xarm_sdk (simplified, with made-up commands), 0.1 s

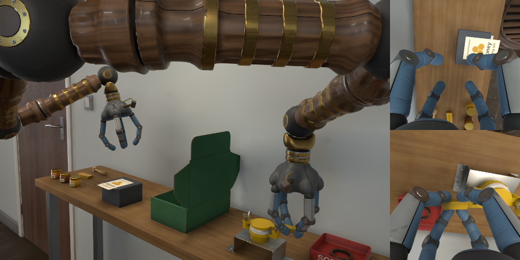R 678 -181 949, 0 0 -100, 31 95 0, 24, tips 0 -23 178, 20 -3 177, -3 21 177, -20 4 178. L 480 522 1066, 15 -23 -96, -42 -90 15, 69, tips 0 44 179, 44 0 178, 0 -44 178, -44 0 179. Base. Camera 26 -686 1317, 55 82 -15, 84 -55 3
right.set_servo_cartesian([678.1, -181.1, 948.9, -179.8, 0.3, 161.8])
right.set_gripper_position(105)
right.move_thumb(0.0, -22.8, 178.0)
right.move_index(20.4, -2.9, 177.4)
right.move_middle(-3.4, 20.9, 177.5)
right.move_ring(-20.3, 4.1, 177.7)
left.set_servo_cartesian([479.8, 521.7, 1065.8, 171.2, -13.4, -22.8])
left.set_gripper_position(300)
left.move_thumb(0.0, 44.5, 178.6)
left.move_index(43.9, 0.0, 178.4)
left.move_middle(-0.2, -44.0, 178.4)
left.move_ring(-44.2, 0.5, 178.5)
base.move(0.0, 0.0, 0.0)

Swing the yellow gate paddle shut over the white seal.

right.set_servo_cartesian([656.6, -190.4, 949.4, -179.8, 0.3, 151.4])
right.set_gripper_position(40)
right.move_thumb(-1.0, -11.0, 172.0)
right.move_index(7.2, 8.9, 170.2)
right.move_middle(9.0, 8.6, 170.3)
right.move_ring(-6.3, -8.6, 169.6)
left.set_servo_cartesian([479.9, 521.7, 1065.4, 171.2, -13.4, -22.8])
left.set_gripper_position(301)
left.move_thumb(0.0, 43.9, 178.8)
left.move_index(43.6, 0.0, 178.0)
left.move_ring(-44.8, 0.5, 178.1)
base.move(-0.1, 0.0, 0.0)
